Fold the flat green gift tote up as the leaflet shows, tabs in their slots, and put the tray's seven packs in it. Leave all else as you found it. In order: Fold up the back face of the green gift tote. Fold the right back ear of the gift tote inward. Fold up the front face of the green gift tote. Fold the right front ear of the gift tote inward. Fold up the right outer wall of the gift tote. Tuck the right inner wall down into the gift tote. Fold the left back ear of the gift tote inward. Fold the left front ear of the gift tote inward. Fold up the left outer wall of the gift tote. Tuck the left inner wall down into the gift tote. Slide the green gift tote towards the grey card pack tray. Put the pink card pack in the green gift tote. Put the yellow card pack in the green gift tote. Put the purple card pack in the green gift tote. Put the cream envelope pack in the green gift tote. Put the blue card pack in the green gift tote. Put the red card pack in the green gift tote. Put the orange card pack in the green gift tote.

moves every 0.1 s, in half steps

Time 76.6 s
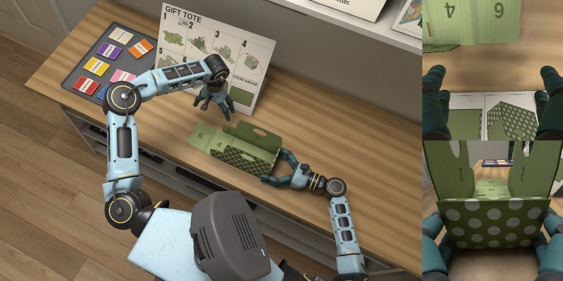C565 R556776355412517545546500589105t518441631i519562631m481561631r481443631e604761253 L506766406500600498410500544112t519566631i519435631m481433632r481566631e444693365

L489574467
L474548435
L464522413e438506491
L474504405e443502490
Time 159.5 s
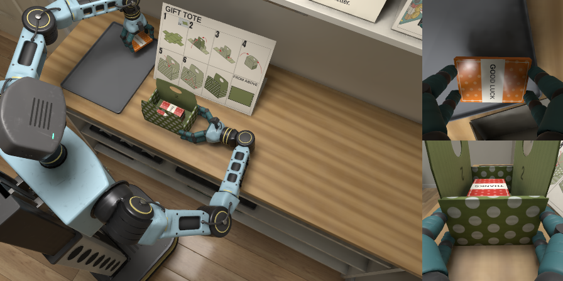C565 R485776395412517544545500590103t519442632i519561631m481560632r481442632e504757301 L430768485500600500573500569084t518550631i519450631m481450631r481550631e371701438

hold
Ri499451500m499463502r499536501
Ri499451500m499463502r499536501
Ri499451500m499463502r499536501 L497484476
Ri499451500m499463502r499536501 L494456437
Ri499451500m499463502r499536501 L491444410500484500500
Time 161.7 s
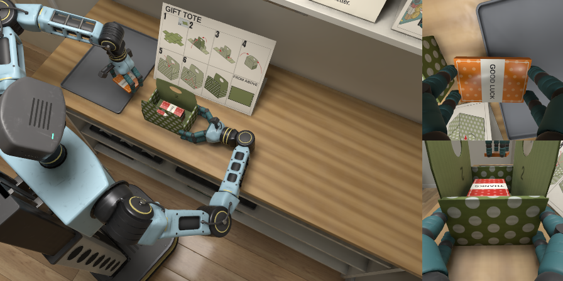C565 R485776395412517544545500590103t519442632i519561631m481560632r481442632e504757301 L426759429500600500419500559084t518550631i519450631m481450631r481550632e352688433

Ri499451500m499463502r499536501 L556500432500462500500
Ri499451500m499463502r499536501 L582500434
Ri499451500m499463502r499536501 L601498437498496499500e616474489
Ri499451500m499463502r499536501 L609500436e627462473
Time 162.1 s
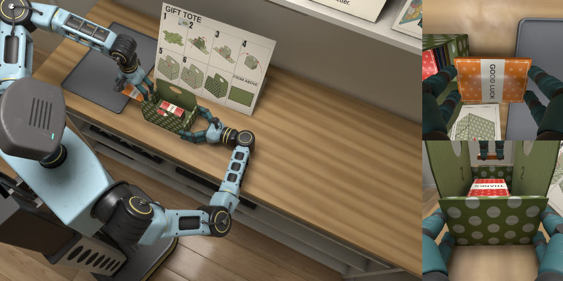C565 R485776395412517544545500590103t519442632i519561631m481560632r481442632e504757301 L438759418499600501410499544084t518550631i519450631m481450631r481550632e366684433

Ri499451500m499463502r499536501 L612498436e630452454
Ri499451500m499463502r499536501 L610500435e625456442
Ri499451500m499463502r499536501 L609500436e618472438
Ri499451500m499463502r499536501 L590516446e600490447
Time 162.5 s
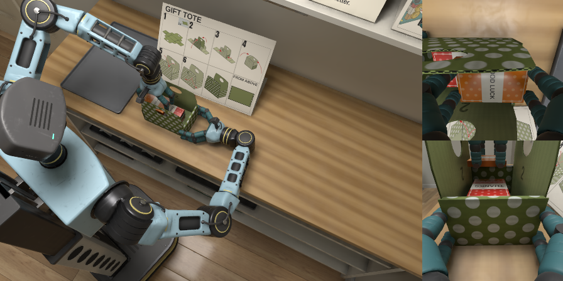C565 R485776395412517544545500590103t519442632i519561631m481560632r481442632e504757301 L457759407499600500410499544084t518550631i519450631m481450631r481550632e388677424

Ri499451500m499463502r499536501 L561540463e575504462
Ri499451500m499463502r499536501 L530548481t500495501i500509501m500509501r500491501e548508478
Ri499451500m499463502r499536501 L511536494t500501500i500501500m500501500r500501500
Ri499451500m499463502r499536501 Lt500502500i500498500m500498500r500502500
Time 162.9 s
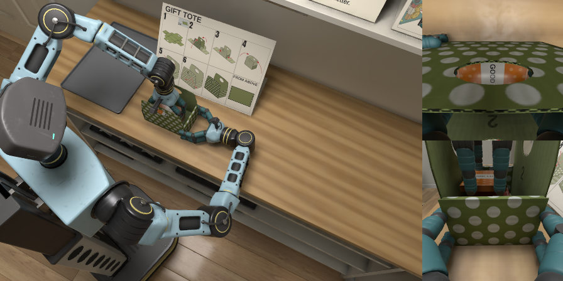C565 R485776395412517544545500590103t519442632i519561631m481560632r481442632e504757301 L465766403499600500410499544085t518551631i519449631m481449631r481550632e398677419

Ri499451500m499463502r499536501 Lt500504500i500496500m500496500r500504500
Ri499451500m499463502r499536501 Lt500506500i500493500m500493500r500506500
Ri499451500m499463502r499536501 Lt500506500r500506500
Ri499451500m499463502r499536501
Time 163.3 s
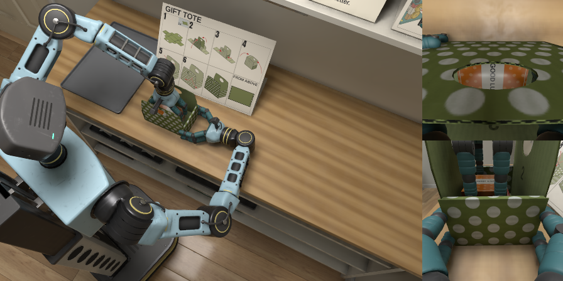C565 R485776395412517544545500590103t519442632i519561631m481560632r481442632e504757301 L465766403500600500410500544097t518557631i519444631m481443631r481556632e399677419

Ri499451500m499463502r499536501
Ri499451500m499463502r499536501
Ri499451500m499463502r499536501
Rt500516503i499475504m499482503r499518503 L492484503
Rt500501500i500501500m500501500r500501500 L478456510
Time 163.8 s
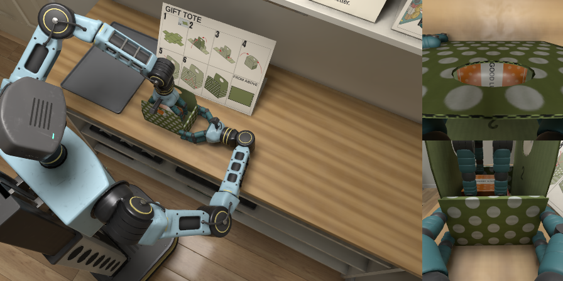C565 R485776395412517544545500590104t519441631i519562631m481561631r481442632e504757301 L465765403500600500410500544100t518558631i519442631m481442631r481558632e398677419

Rt500498500i500502500m500502500r500498500 L448444526
Rt500496500i500504500m500504500r500496500 L412456546
Rt500489498i500509497m500509497r500489498 L385474562
Rt500480491i500517491m500517491r500482492 L370486570
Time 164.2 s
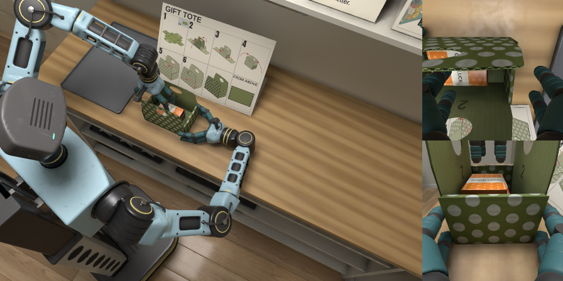C565 R485777395412517544545500590112t519433630i519569630m481568630r481434631e504757301 L451758411501600500410501544100t518558631i519442631m481442631r481558632e384672423

Rt500485492i500512493m500513493r500485492 L364486570
Rt500492495i500507495m500508495 L366484568
R512496492r500496497 L378466563t500508500i500492500m500492500r500508500e357536518
R536492481 L392440557e365556515
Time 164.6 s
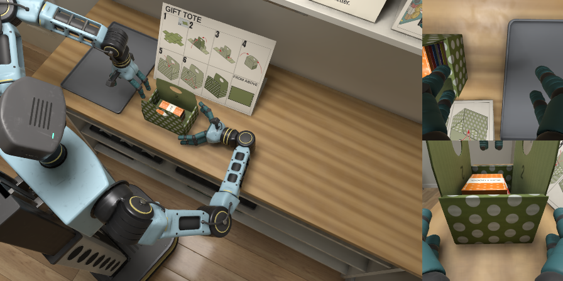C565 R486776395412517544545500589112t519422624i519578624m481578624r481422624e504757301 L429754423502600500410502545108t518563632i519438631m481438631r481562632e359674427

R559488469 L418434545e396556510
R568486461 L452454527e442536505
R571482456 L479480511
R570474450
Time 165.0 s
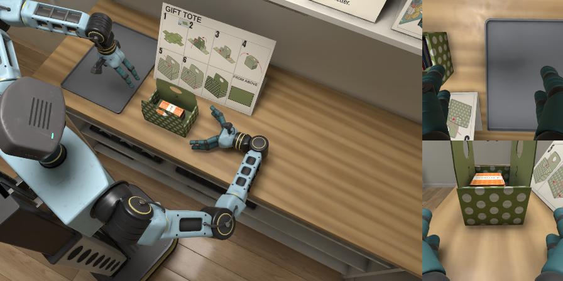C565 R497774389412517544545500589112t519422624i519578623m481578624r481422624e507754299 L421746427501600500410501544112t518566631i519434631m481434631r481566631e345682429

R570466441 L498498499
R564456436
R550458443
R529472464
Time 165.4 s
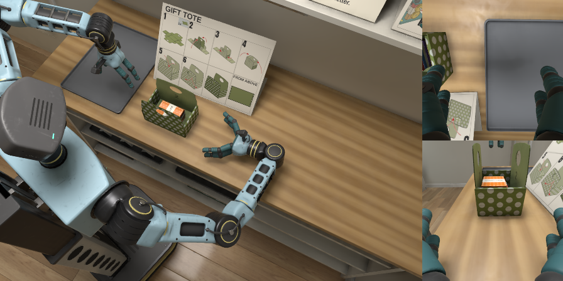C565 R508768379412517544545500589112t519422624i519578623m481578624r481422624e510750294 L421746427500600500410500544112t518566631i519434631m481434631r481566631e345681429

hold
hold
hold
hold
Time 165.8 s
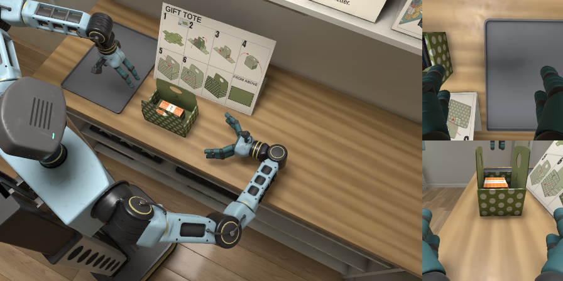C565 R509767378412517544545500589112t519422624i519578623m481578624r481422624e511750293 L421746427500600500410500544112t518566631i519434631m481434631r481566631e345681429

hold
hold
hold
hold
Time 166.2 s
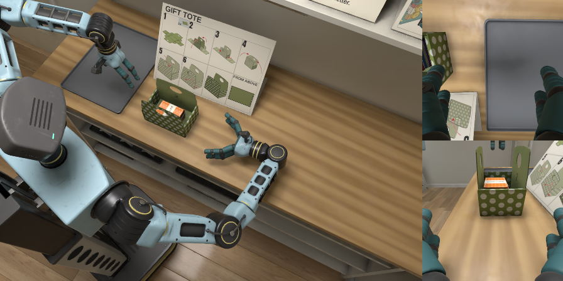C565 R509767378412517544545500589112t519422624i519578623m481578624r481422624e511750293 L421746427500600500410500544112t518566631i519434631m481434631r481566631e345681429

hold
hold
hold
hold
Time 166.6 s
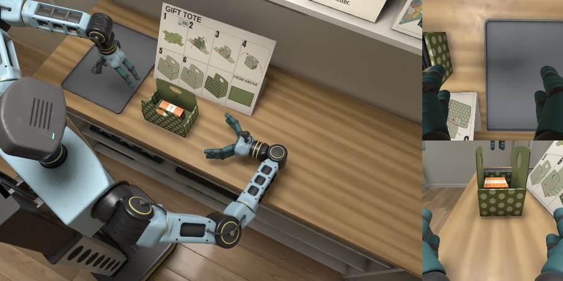C565 R509767378412517544545500589112t519422624i519578623m481578624r481422624e511750293 L421746427500600500410500544112t518566631i519434631m481434631r481566631e345681429

done
